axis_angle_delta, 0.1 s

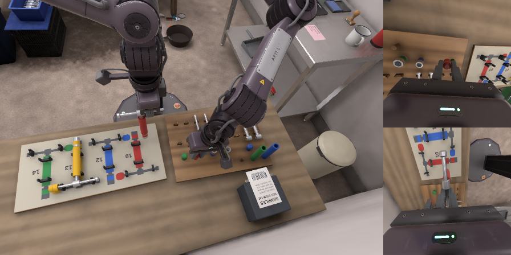R 427 -35 1019, 0 1 -100, -100 0 0, 7. L 530 96 881, 0 -19 -98, 0 -98 19, 20. Base. Camera 754 -50 1522, -44 21 -87, 23 97 11

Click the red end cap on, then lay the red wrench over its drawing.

right position: 0.0 0.1 0.1; rotation: -0.99 -0.13 0.03 0.2; gripper: 0.0
left position: -2.0 -0.7 2.3; rotation: -1.00 0.02 0.00 15.2; gripper: 0.0
base: 0.0 0.0 0.0
